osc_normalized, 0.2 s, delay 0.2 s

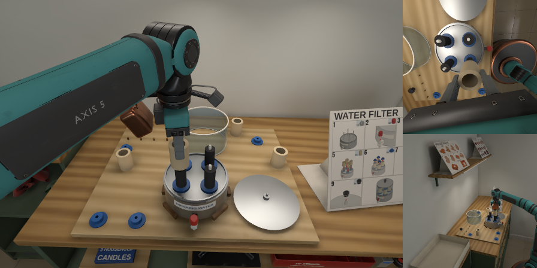R 449 -364 242, 0 0 -100, -100 9 0, 46. Camera 65 -326 573, 77 -19 -61, -23 -97 1

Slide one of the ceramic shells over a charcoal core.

[0.004, 0.001, -0.029, 0.000, 0.000, 0.000, 0.34]
